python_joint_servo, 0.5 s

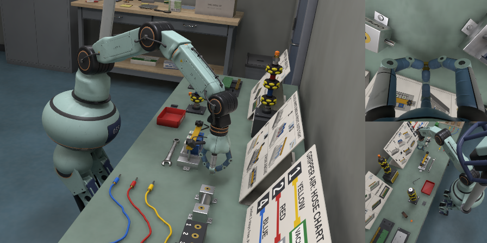R joints 30 51 64 4 59 -121, 542 -319 41, -1 1 -100, 2 100 1, 12, tips 0 -14 132, 12 7 132, -12 7 132. Torso joints 280. Base. Camera 634 -1489 755, -16 89 -42, 97 21 8
arm.servo_j([0.518, 0.899, 1.109, 0.078, 1.028, -2.105])
arm.gripper.move(0.012)
arm.move_thumb(0.000, -0.014, 0.132)
arm.move_index(0.012, 0.007, 0.132)
arm.move_middle(-0.012, 0.007, 0.132)
torso.move(0.280)
base.move(0.000, 0.000, 0.000)

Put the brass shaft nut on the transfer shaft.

arm.servo_j([0.407, 0.714, 1.374, 0.067, 0.800, -2.160])
arm.gripper.move(0.000)
arm.move_thumb(0.000, -0.001, 0.123)
arm.move_index(-0.005, -0.003, 0.118)
arm.move_middle(0.005, -0.003, 0.118)
